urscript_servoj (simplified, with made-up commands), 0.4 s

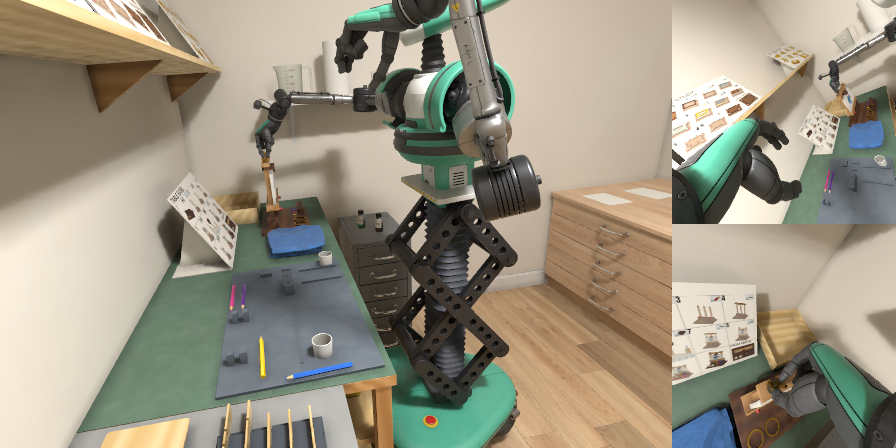R joints 80 86 -72 100 64 -76 72, 487 -496 1077, 7 18 -98, 61 -78 -10, 5, tips 16 32 124, 16 61 125, 7 44 74, -10 40 66, -21 39 60. L joints 29 57 41 121 117 -99 -8, 299 302 1326, 30 -40 -87, -51 71 -50, 57, tips 15 -11 124, 23 -83 126, 6 -82 126, -10 -40 66, -21 -39 59. Torso joints 324. Base. Camera 488 1039 1315, -16 -93 -34, -98 19 -8
right: servoj([1.4022, 1.4972, -1.2562, 1.7521, 1.1205, -1.3222, 1.2599])
right: rq_move(241)
right: set_thumb([0.016, 0.032, 0.124])
right: set_index([0.016, 0.061, 0.125])
right: set_middle([0.007, 0.044, 0.074])
right: set_ring([-0.010, 0.040, 0.066])
right: set_little([-0.021, 0.039, 0.060])
left: servoj([0.5063, 0.9973, 0.7189, 2.1113, 2.0335, -1.7226, -0.1375])
left: rq_move(104)
left: set_thumb([0.015, -0.011, 0.124])
left: set_index([0.023, -0.083, 0.126])
left: set_middle([0.006, -0.082, 0.126])
left: set_ring([-0.010, -0.040, 0.066])
left: set_little([-0.021, -0.039, 0.059])
set_torso([0.324])
set_base([0.000, 0.000, 0.0000])

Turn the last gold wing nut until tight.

right: servoj([1.3848, 1.4873, -1.1953, 1.5952, 1.4758, -1.1663, 0.1610])
right: rq_move(240)
right: set_thumb([0.015, 0.032, 0.125])
right: set_index([0.015, 0.062, 0.126])
right: set_little([-0.021, 0.040, 0.060])
left: set_little([-0.021, -0.040, 0.059])
set_base([0.000, 0.000, -0.0006])
